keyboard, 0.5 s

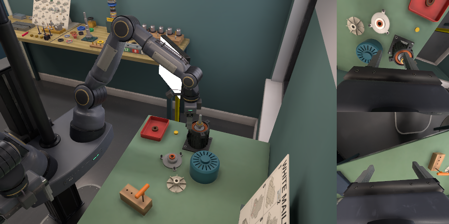R -381 669 380, 0 100 0, 52 0 85, 110. L 91 737 849, 1 100 0, 6 -1 100, 62. Camera 1751, 0 63 78, 100 0 0

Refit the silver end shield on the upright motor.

L> a52 f79 s45
